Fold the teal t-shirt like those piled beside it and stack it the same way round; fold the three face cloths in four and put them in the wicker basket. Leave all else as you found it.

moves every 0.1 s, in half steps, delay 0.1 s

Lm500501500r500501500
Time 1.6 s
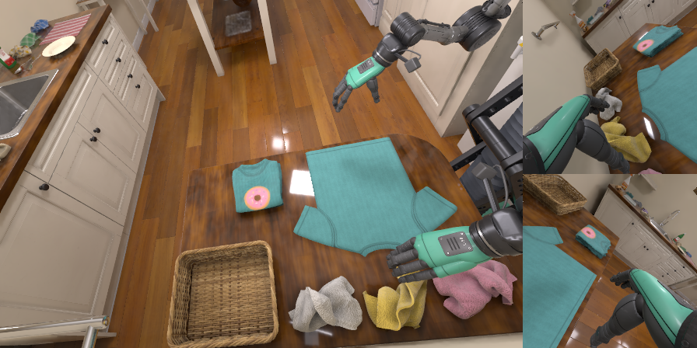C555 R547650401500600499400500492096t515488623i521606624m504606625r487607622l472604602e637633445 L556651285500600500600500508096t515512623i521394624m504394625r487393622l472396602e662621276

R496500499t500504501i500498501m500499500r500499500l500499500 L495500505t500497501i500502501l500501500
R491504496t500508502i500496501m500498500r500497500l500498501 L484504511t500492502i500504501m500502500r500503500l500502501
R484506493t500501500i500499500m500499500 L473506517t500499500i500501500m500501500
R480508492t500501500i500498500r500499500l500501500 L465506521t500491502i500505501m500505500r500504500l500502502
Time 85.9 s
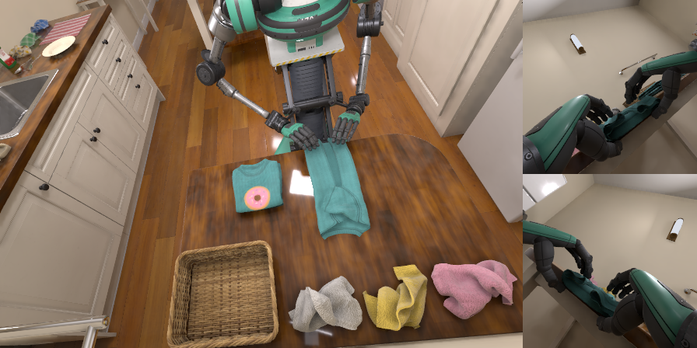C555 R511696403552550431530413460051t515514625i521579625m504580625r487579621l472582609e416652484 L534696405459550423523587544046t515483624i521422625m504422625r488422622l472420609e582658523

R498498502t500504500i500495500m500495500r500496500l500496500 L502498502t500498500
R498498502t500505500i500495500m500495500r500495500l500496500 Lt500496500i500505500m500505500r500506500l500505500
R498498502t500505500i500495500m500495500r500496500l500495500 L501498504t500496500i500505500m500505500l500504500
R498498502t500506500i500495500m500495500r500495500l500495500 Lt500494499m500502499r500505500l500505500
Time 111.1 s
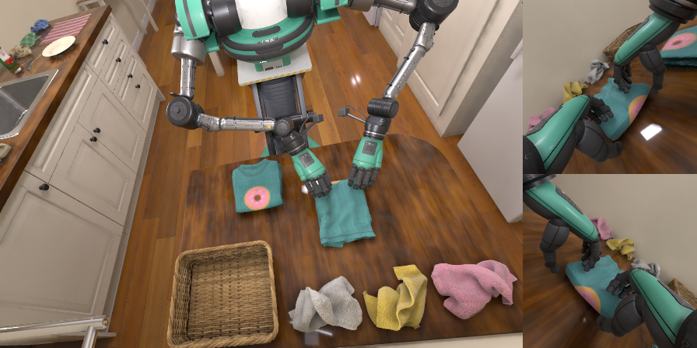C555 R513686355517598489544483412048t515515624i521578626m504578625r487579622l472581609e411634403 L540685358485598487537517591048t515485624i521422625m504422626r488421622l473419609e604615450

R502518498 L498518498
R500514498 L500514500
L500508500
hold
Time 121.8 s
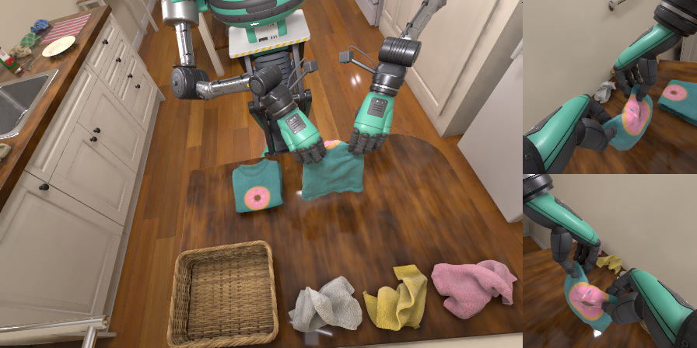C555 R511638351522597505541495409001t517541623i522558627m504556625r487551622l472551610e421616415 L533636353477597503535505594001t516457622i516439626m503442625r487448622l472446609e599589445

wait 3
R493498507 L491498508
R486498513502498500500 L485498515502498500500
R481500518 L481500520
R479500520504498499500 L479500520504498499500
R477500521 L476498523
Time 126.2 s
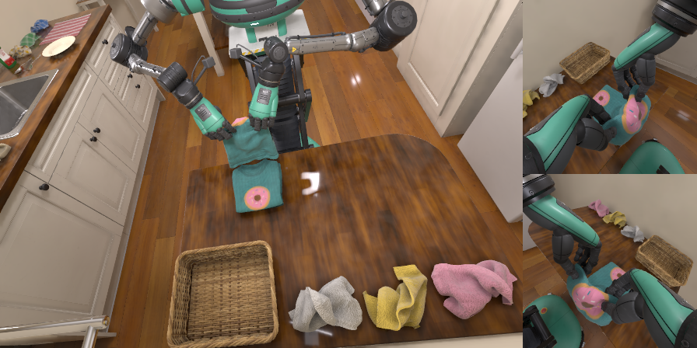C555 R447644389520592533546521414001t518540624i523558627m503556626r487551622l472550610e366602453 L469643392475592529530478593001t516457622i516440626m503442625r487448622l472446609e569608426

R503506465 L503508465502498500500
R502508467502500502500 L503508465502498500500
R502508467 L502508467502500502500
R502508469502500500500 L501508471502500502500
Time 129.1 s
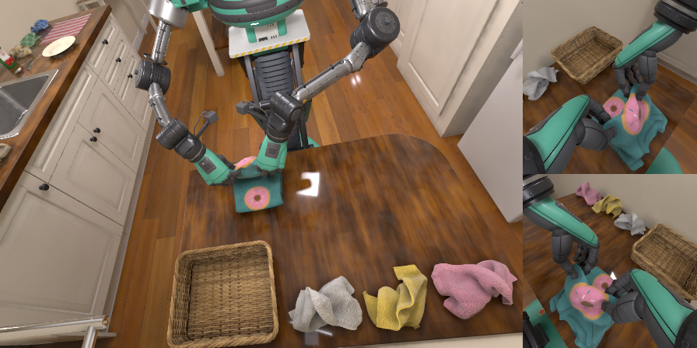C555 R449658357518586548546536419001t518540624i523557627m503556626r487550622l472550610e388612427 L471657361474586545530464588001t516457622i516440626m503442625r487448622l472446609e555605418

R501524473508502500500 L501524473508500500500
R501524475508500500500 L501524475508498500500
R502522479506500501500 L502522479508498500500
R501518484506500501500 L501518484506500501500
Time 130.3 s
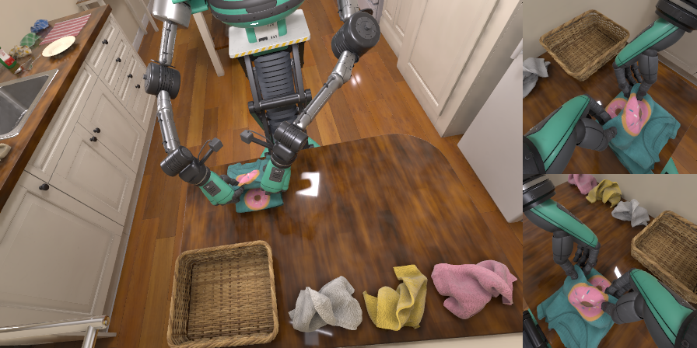C555 R449667349518581556545544422001t518540624i523557627m503556626r487550622l472550610e399611418 L471665352473580553531455584001t516457622i516440626m503442625r487448622l472446609e543604414

R500514500e508522500 L500514500e491530508
R500532502502500500500e515546501 L498532502e483562516
R500548502e515562503 L500548502502500500500e481578516
R500544498e511562502 L500544498e482576514
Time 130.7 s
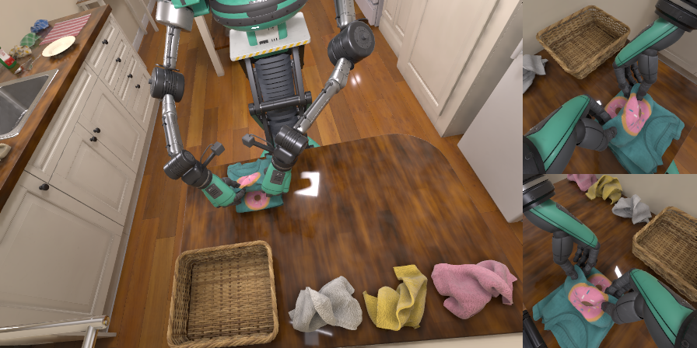C555 R449672349518580557545545423001t518540624i523557627m503556626r487550622l472550610e401616419 L471670353473580553531455584001t516457622i516440626m503442625r487448622l472446609e541610416

R500536500e507558503 L500536498e484572511
R500518500e507542503 L498518500e484552513
Re507518503 Le488524511
hold
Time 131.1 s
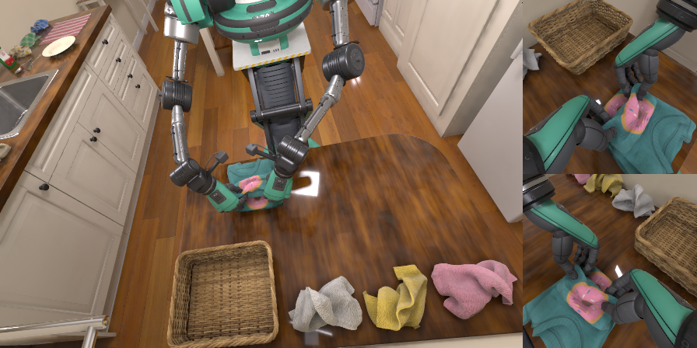C555 R449678349518580557545545422001t518540624i523557627m503556626r487550622l472550610e402628419 L471677352473580553531455584001t516457622i516440626m503442625r487448622l472446609e537625419

hold
hold
hold
R499502496 L502502498
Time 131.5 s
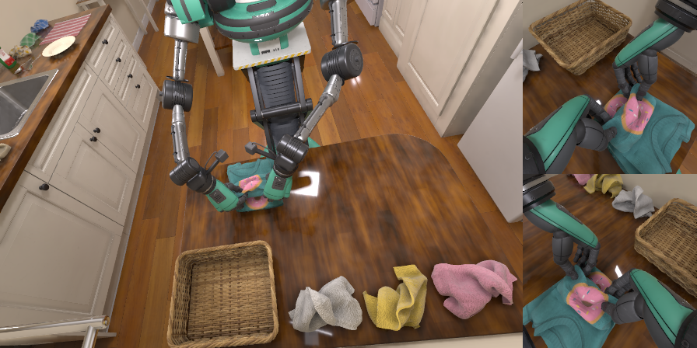C555 R449678349518580557545545423001t518540624i523557627m503556626r487550622l472550610e403628419 L471676352473580553531455584001t516457622i516440626m503442625r487448622l472446609e536625419

R501504494502500502500 L501504496504500501500
R503506493506500501500 L500506492
R502508491506500501500 L502508489506500501500
R502508487506500501500 L502508489506500501500e488476482
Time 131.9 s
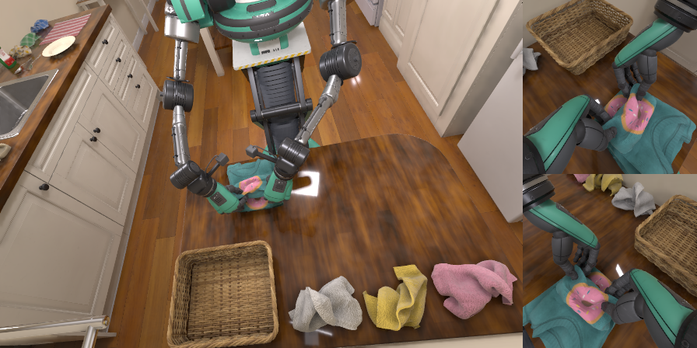C555 R449679348518579559545547424001t518540624i523557627m503556626r487550622l472550610e404627418 L471678351473579555531453583001t516457622i516440626m503442625r487448622l472446609e535624418

R502508487506500501500 L502508489506500501500e490472480
R502508487506500501500 L502508487506500499500e486474480
R502508491506500501500 L502508489506500499500e482476483
R500506492506500501500 L500506492504500501500e485478487
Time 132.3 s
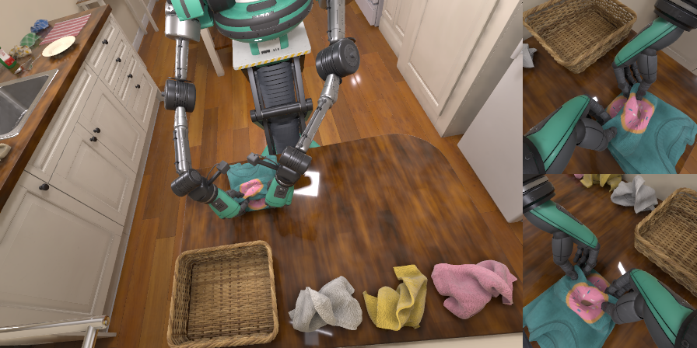C555 R450681345517576563544551426001t518540624i523557627m503556626r487550622l472550610e408624413 L472679349473576559531449580001t516457622i516440626m503442625r487448622l472446609e532618414

R503504493 L501502494504500501500e486480490
R502504498 L502504498e491488494
R500502500500500502500
L500500500
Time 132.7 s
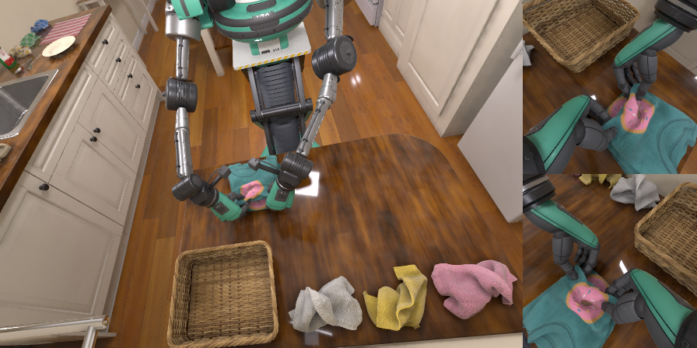C555 R450681344517575564544553427001t518540624i524557627m503556626r487550622l472550610e411622411 L472680348472574561532447579001t516457622i516440626m503442625r487448622l472446609e529615412

hold
hold
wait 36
R499498496498498498500 L502498498496498499500
R498498492493498497500 L503496493494498499500
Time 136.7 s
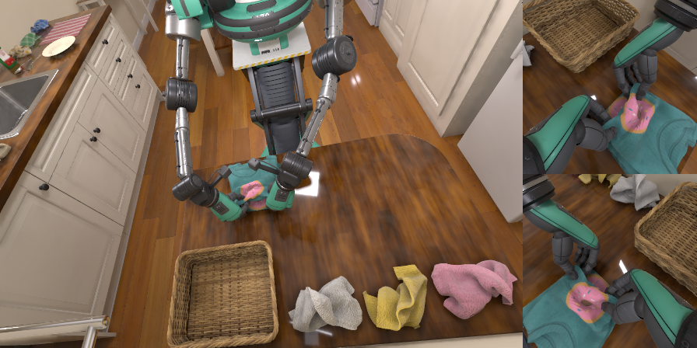C555 R450681344516575565544553428001t518540624i524557627m503556626r487550622l472550610e411622411 L472680347472574561531447579001t516457622i516440626m503442625r487448622l472446609e529614412

R500496490489498498500 L504498491490498500500e521506502
R498496490489498498500 L504498491488498500500e525506501
R498496490490500500500 L505498493489498498500e523506504
R498498490492500500500 L503498493492498500500
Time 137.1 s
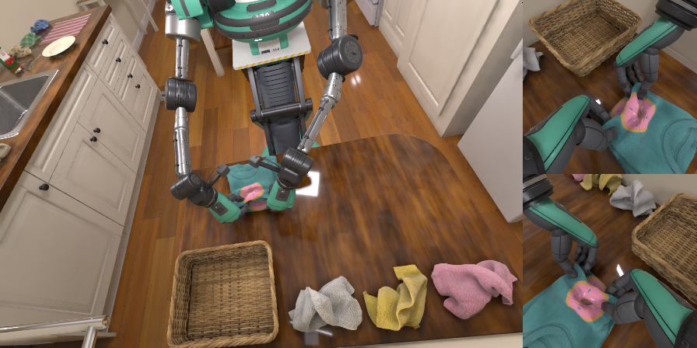C555 R450681342517579560546547425001t518541624i524557627m503556626r487550622l472550610e410622411 L473680345472579555530453583001t516457622i516440626m503442625r487448622l472446609e534616413

hold
R500498498
L500498500
hold
hold
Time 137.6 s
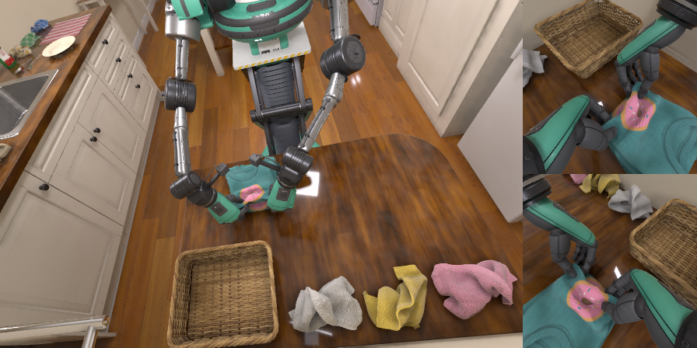C555 R449681341517580557546545424001t518541624i524558627m503556626r487550622l472550610e410623412 L473680345472580552529456585001t516457622i516440626m503442625r487448622l472446609e535617413

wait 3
R502500500496500499500t502532483i496477490l500501500 L500498498496500499500t502477489i504520493m501508496
R504498499491498498500t500519492i497485494m501494497r500502500l500505500 L500498498494502499500t502480491i504518494m501507497
R504498499489498498500t498501499i498497498m501500499r500507500l500508500 L497498496490502500500t501486495i503515496m501505498r500499500l500499500
R504496499489500498500t498496501i499499499m501501500 L497498496488502500500t498499499i502506498m500501499r500495500l500495500
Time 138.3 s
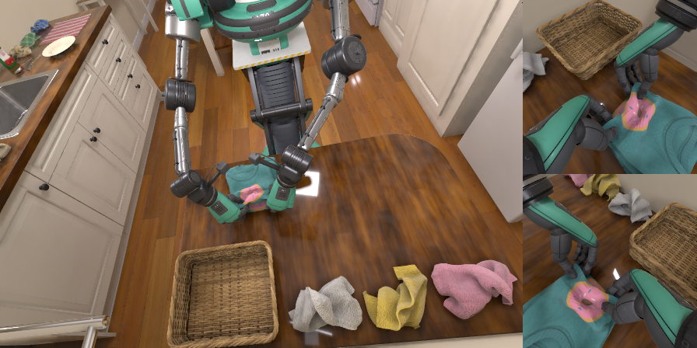C555 R450681341517582554547542422002t517540624i522558627m504556626r487551622l472552609e409624413 L473679344472582550530458586002t518458623i519440626m504442625r487448622l472446609e536617413

R504498499487500496500t497491500i499503498m500505499r501509499l500507500 L497498494486504501500t497509502i502499499m500497500r500492499l499491500
R504498499485500497500t498495500i499500498m500502499r500504499 L497498494485504499500t497507502i502501499m500499500l500494500
R506498497483500497500t498491500i500506498m500508499r500507500l500508500 L497498493484502499500t497512501i501495499m500493500r500491500l500491500
R506496497483500497500t499496500i500503500m500503500r500503500l500505500 L497498494484502499500t498507500i500498499m500498500r500496500l501497500
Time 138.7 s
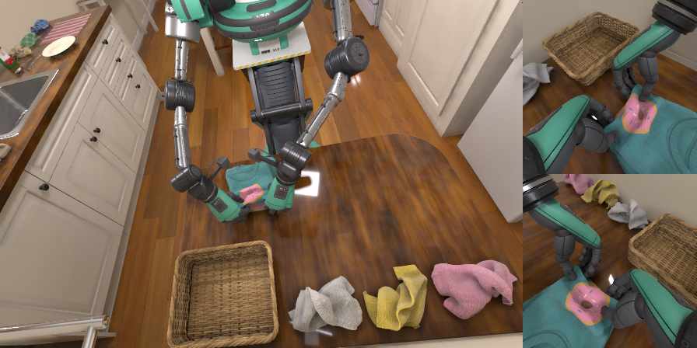C555 R451681340519587546548533418012t515533624i521560625m504560625r488560621l472560609e406626417 L472679342474587542532467589011t516465625i521440625m504440625r487441621l472438609e539619415

R504498497483500497500t500493500i500508500m500507500r500508500l501508500 L499498494484502499500t499509500i500493500m500493500r500493500l500493500
R504496497483500497500t501498500i500504501m500503501r500504500l500505500 L497496494484502499500t500501500i500498501m500499500r500498500l500498500
R504498497483500497500t501494500i500507500m500507500r500508500l500508500 L499496494482500499500t500505500i500493501m500494500r500493500l500493500
R503498495481500498500t501498500i500502500m500503500r500503500l500504500 L499498494482500499500t501501500i500498500m500498500r500498500l500497500
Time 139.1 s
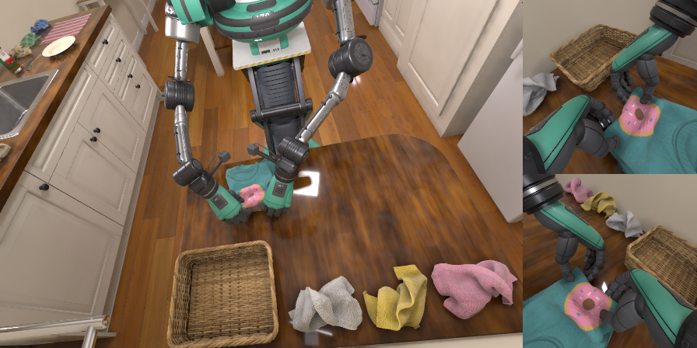C555 R452680339521591535548521415025t515527624i521567625m504567625r488567621l472568610e404629421 L472679341475592531533478592024t514473625i521434626m504435625r487434621l472432609e542621416

R503498495484500499500t500493500i500507500m500507500r500507500l500507500 L497498496484498499500t500507500i500493500m500492500r500493500l500493500
R503498495485502499500t500498500i500502500m500502500r500502500l500502500 L497498496485498499500t500501500i500499500m500499500r500499500l500499500
R503498495485502499500t500493500i500507500m500506500r500506500l500506500 L497498494486498501500t500506500i500494500m500494500r500494500l500494500
R502498498487502498500t500498500i500502500m500502500r500502500l500502500 L499498496488498500500t500501500i500499500m500499500r500499500l500499500
